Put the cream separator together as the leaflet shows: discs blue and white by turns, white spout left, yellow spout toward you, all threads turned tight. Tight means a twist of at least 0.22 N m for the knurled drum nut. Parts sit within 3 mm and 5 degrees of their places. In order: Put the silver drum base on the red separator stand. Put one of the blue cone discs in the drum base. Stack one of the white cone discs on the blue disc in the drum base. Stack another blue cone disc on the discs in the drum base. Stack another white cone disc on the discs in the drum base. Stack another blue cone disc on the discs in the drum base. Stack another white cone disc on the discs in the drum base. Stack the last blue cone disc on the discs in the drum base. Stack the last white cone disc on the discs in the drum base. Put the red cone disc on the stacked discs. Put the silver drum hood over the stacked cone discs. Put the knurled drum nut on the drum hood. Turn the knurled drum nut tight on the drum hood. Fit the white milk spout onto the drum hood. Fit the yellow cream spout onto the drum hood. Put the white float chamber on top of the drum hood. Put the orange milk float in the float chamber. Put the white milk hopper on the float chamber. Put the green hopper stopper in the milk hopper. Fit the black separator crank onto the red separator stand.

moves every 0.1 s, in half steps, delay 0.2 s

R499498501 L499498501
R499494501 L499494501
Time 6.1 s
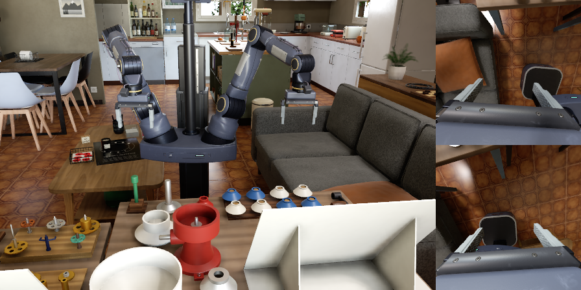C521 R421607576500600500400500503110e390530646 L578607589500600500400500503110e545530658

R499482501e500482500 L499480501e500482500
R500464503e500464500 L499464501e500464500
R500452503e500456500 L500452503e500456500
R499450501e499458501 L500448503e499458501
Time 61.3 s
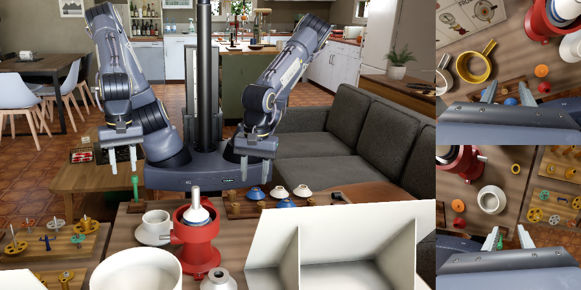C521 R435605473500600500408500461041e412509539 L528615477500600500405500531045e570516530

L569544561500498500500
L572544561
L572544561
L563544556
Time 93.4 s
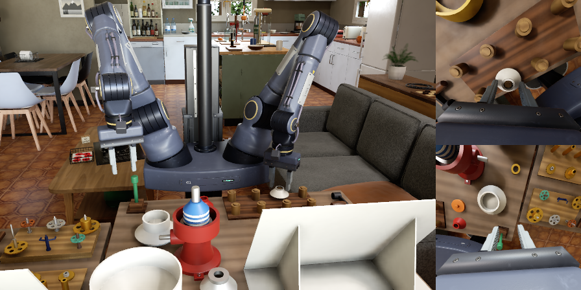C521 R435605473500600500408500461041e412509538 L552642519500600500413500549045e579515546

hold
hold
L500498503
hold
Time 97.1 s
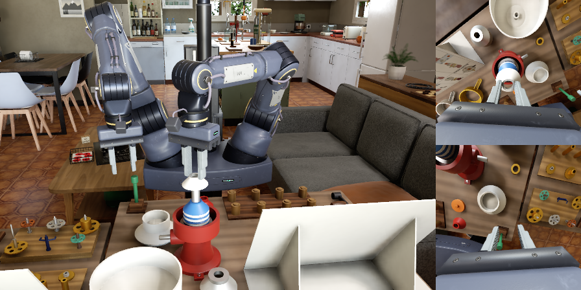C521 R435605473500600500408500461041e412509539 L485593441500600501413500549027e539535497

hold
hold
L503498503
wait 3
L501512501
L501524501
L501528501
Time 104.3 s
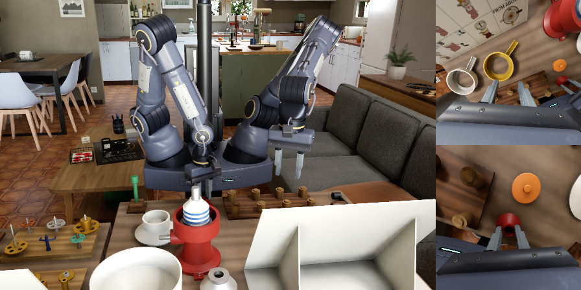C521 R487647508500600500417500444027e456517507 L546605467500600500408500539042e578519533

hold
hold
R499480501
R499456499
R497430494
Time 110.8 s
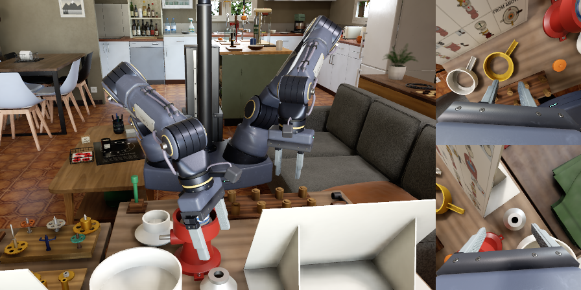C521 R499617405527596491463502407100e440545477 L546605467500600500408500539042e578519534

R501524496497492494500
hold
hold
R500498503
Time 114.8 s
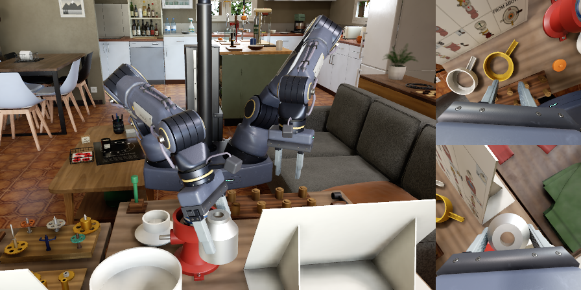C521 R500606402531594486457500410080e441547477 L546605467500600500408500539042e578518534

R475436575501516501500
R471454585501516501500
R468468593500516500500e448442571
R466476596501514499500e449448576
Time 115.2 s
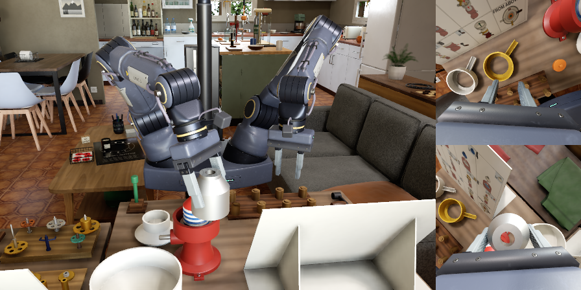C521 R494589418528594481444500417080e432527492 L546605467500600500408500539042e578518534

R467482592501514499500e461454575
R473500573501514501500
R481516553501512501500
R491516527
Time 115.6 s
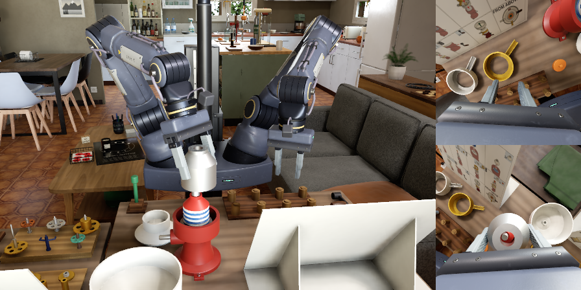C521 R487587437526594478435500424080e422517508 L546605467500600500408500539042e578518534

R496508510
R499502501
hold
hold
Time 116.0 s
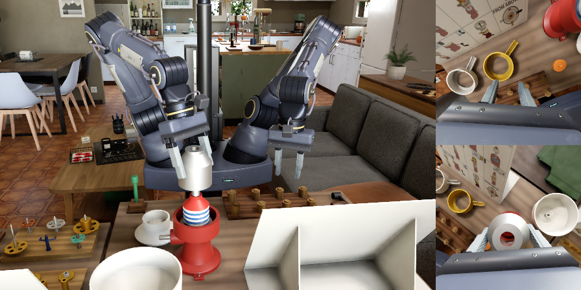C521 R486590440525594478433501426080e421516511 L546605467500600500408500539042e578519533

R500498503
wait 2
R500510503499502499500
R500526503
R500544503499500499500
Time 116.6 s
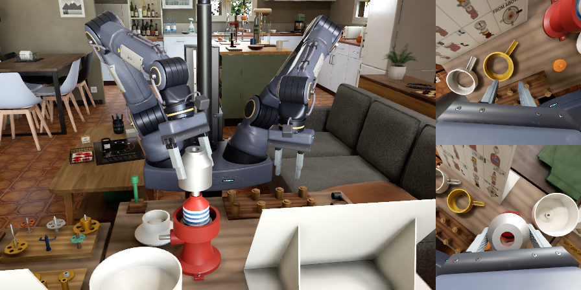C521 R487591440526594478433501426080e421516510 L546605467500600500408500539042e578518534

R499554501
R499558501
R500558503
R500552503
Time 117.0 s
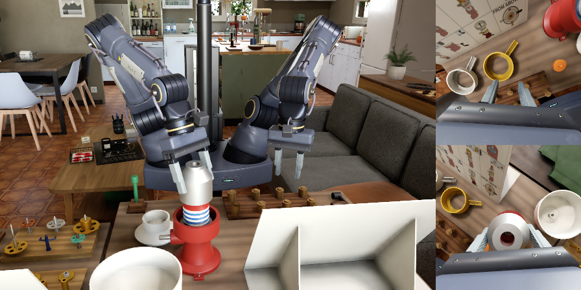C521 R487602440526594477433501426080e422518507 L546605467500600500408500539042e578518534

R497544503
R497532503
R499522501
R500516503
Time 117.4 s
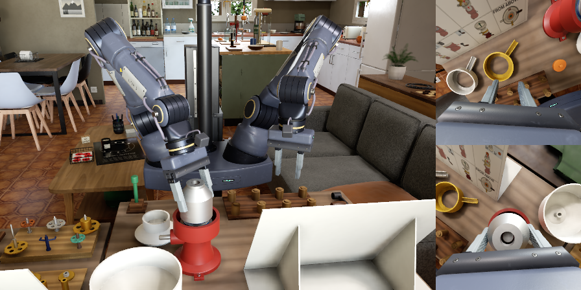C521 R487613440526594477433501426080e423520503 L546605467500600500408500539042e578518534

R500514503
R500506503
hold
hold
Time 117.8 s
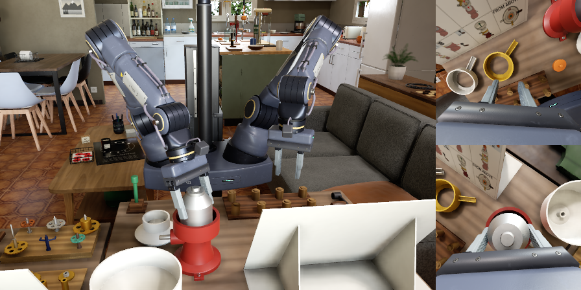C521 R487616440526594477433501426080e424521502 L546605467500600500408500539042e578518534

hold
R499500501500500500516
hold
hold
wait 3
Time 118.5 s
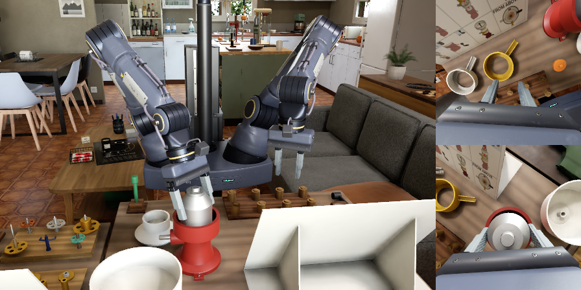C521 R486616440526594477433501426096e424521501 L546605467500600500408500539042e578518534

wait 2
R500480503
R500456503
R501428501
R497412500500500500460
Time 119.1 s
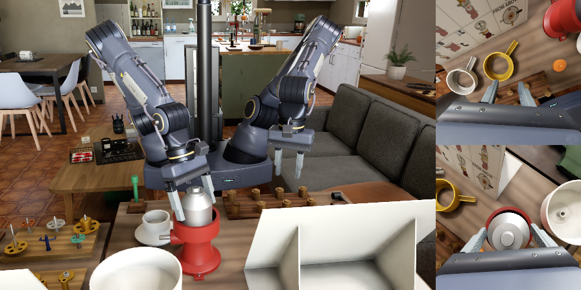C521 R486614440526594477433501426096e423520503 L546605467500600500408500539042e578518534

R479410499504506504460
R456422495509510508460
R429468489510512510500
R407512485510512510462
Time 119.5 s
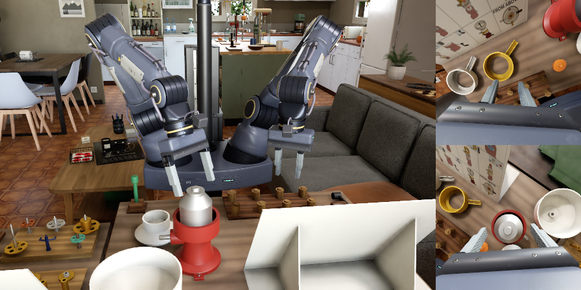C521 R484595440523595478431501428096e421516510 L546605467500600500408500539042e578518534

R402534485509510508500
R402540485509508508500
R409550487509510508500
R415560486509510508500
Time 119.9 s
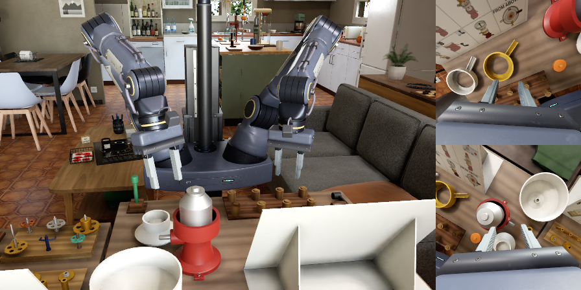C521 R464598436516597484425501434052e417517510 L546605467500600500408500539042e578518533

R425572490509510508500
R439582493509512508500e487532461
R455592496510512510500
R469594498509510508500
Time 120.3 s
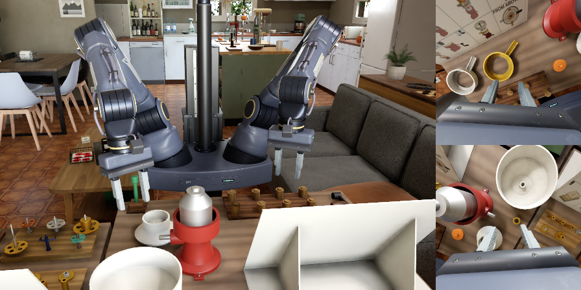C521 R446612433509599490420501440052e414523504 L546605467500600500408500539042e578519534

R482600502509510508500
R494596503507510507500
R500580503506508505500
R500554503504504504500
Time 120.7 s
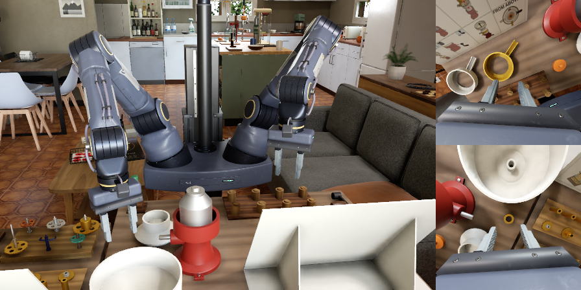C521 R440634432502600497415500447052e416532492 L546605467500600500408500539042e578519534

R499530504501502501500
R500510503
hold
R500498500500500500500
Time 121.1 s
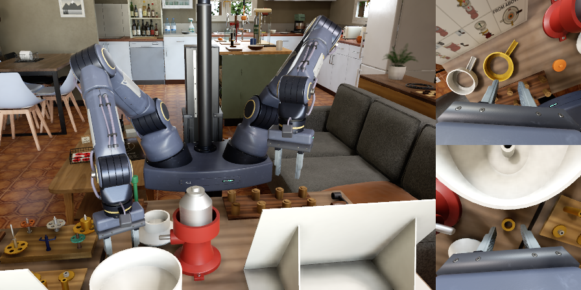C521 R440645433500600500414500449052e417536488 L546605467500600500408500539042e578519534

hold
hold
R500512503
R500528503
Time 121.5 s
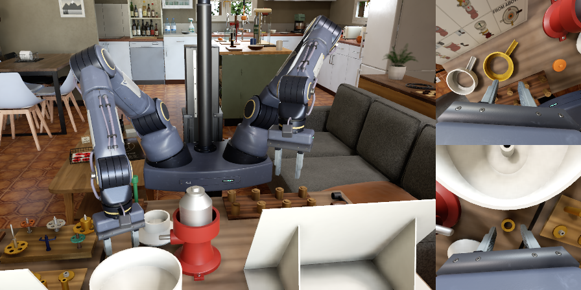C521 R440645432500600500414500449052e417536488 L546605467500600500408500539042e578519534

R500532503
R499530501
R500516500
hold
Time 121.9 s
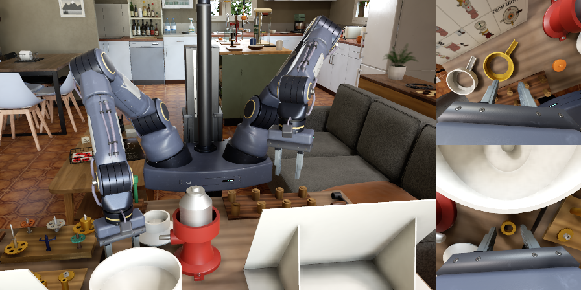C521 R440651433500600500414500449052e418539485 L546605467500600500408500539042e578519534

hold
R500498503500500500460
R500498503500500500460
R499498501500500500460
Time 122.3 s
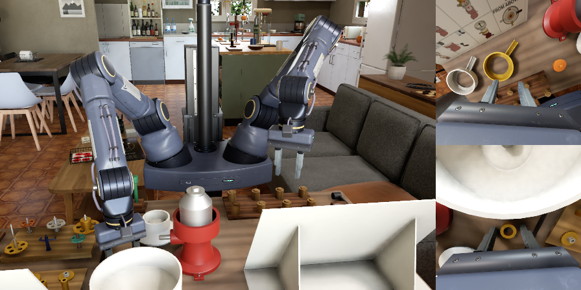C521 R441652432500600500414500449052e418539485 L546605467500600500408500539042e578519534

R499498501500500500460
R499498501500500500467
hold
R501498501
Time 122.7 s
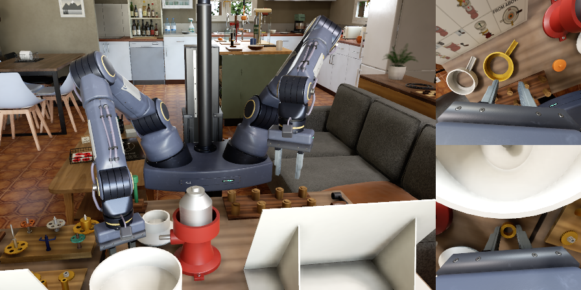C521 R440652433500600500414500449033e418539485 L546605467500600500408500539042e578519534

hold
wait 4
R499480501500498500500
R499456501500496500500
R500428503500484500500
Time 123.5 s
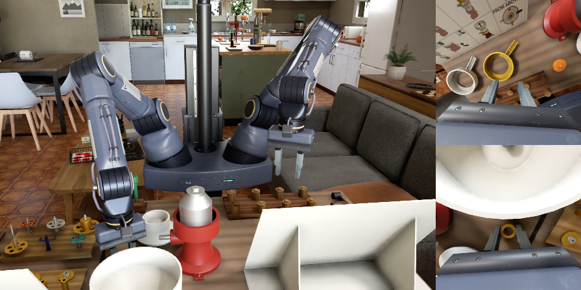C521 R440652433500600500414500449033e418539485 L546605467500600500408500539042e578519534

R503410503500472500500
R506400503500468500500
R510400504500466500500
R520406505500464500500
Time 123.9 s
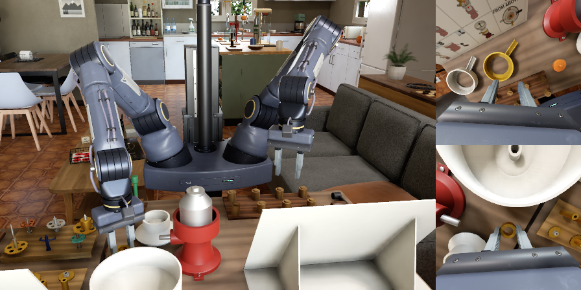C521 R441635433500600500422500437033e416531493 L546605467500600500408500539042e578519534

R531414507500464500500
R547420508500464500500
R557428512501466501500
R570436513501464501500
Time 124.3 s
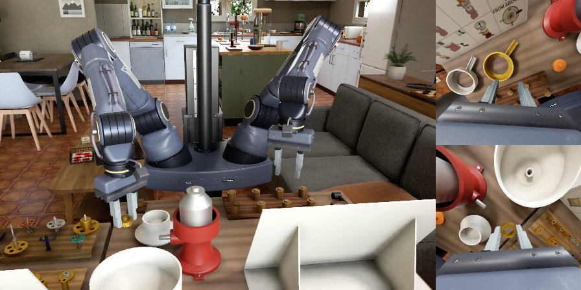C521 R446615434500600500442500418033e416525500 L546605467500600500408500539042e578519534

R580444517500464500500
R590452518500466500500
R593456518500466500500
R594460516501466499500
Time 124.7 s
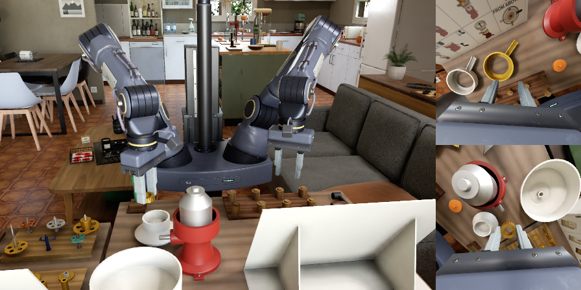C521 R460603436500600500463500407033e420523500 L546605467500600500408500539042e578519534

R593464518501466499500e536510479
R566488514500470500500
R540510510500476500500
R517514505499486499500
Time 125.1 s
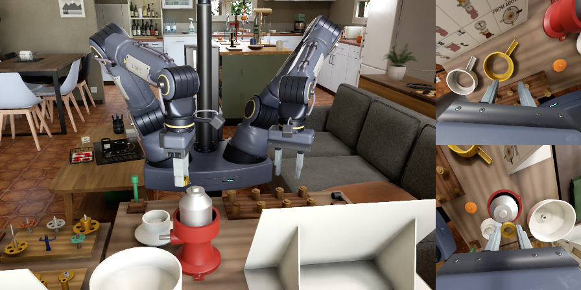C521 R482594440500600501491501400033e430524496 L546605467500600500408500539042e578519534

R506508503499494499500
R499504501
L497498500500500500540
L493500496496504504540
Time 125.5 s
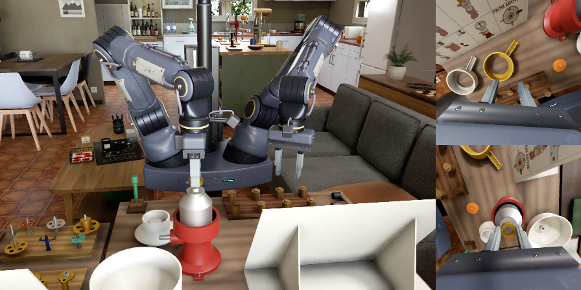C521 R486597441500600500501500400033e431525495 L546605467500600500408500539042e578519534

L484500491493510510540
L473500486491516513540
L462500479487522518540e518512492
L458500475485524522527e521516492
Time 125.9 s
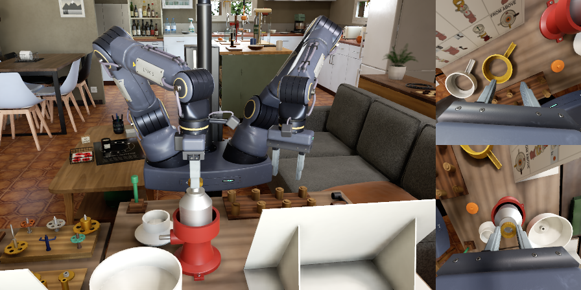C521 R486597441500600500501500400033e431525495 L543605466495600497410497544066e578519533

R500498503 L458500475484524523500e519516491
L457498476484524523500
L458498478485524522500
L458498478484526523500
